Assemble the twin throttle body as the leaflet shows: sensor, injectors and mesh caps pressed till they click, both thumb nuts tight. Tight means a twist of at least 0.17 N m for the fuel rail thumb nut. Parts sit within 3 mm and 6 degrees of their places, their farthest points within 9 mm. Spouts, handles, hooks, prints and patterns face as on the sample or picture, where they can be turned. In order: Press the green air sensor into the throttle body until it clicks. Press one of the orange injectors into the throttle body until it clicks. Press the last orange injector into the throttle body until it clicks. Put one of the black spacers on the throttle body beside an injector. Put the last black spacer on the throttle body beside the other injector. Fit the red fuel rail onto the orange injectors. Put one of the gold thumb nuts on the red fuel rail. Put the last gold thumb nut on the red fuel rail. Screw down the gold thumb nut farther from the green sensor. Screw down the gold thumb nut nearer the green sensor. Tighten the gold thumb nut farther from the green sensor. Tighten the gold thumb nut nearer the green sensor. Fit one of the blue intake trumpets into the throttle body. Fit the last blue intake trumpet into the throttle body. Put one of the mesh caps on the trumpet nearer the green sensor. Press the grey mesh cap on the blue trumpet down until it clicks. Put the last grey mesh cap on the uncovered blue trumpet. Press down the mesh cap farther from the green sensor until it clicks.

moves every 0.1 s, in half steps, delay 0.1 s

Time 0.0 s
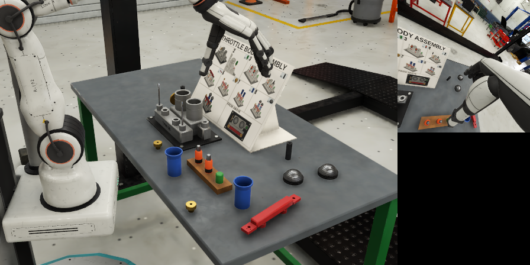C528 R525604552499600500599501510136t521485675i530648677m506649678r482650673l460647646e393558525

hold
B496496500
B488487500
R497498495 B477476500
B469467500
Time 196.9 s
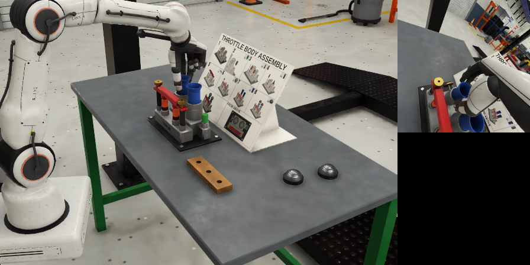C528 R487642624500600504525497597065t521524676i534610678m509610678r486557593l469555584e408560520

R501418494
R520424473
R547450445
R566476427500500500500
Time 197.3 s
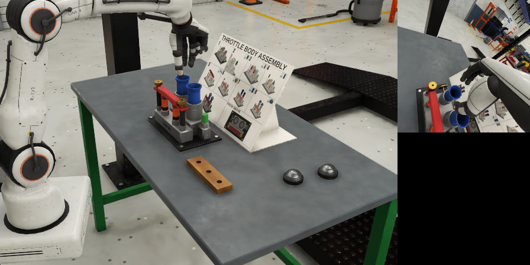C528 R492626618501600504525496597069t521521676i534612678m509612678r486557593l469555584e407559518

R569494422
R571504420
R571510420
R569510422498500500500
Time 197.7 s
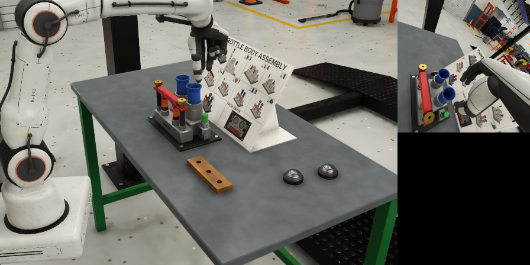C528 R506626603501600504525496597069t521521676i534612678m509612678r486557593l469555584e411560517

R567512423
R569512422
R569514422
R569514422
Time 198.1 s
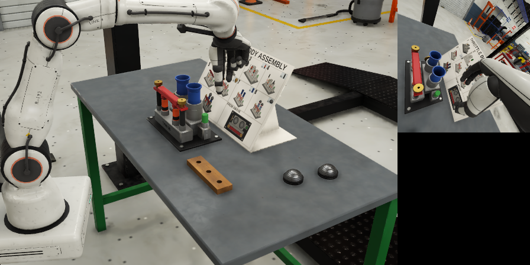C528 R521629587500600504525496597069t521521676i534612678m509612678r486557593l469555584e419562516

R567516421
R567516421
R567518423
R567520423
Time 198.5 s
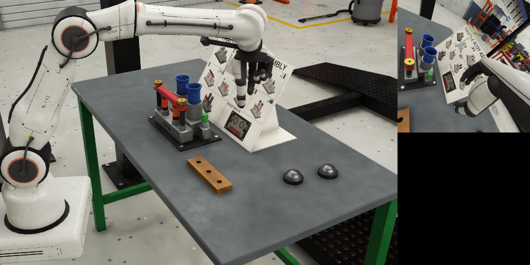C528 R537632570500600504525496597069t521521676i534612678m509612678r486557593l469555584e430566513

R567522423
R566522425
R566526425
R564532427
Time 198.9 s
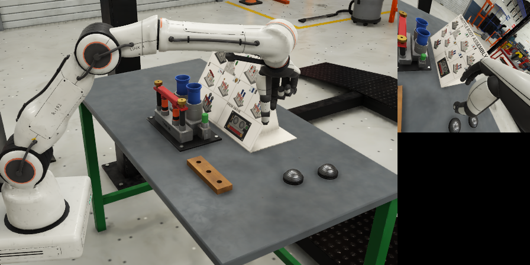C528 R552638553500600504525496597069t521521676i534612678m509612678r486557593l469555584e444575509

R562540427
R557552436
R551566443
R534576461
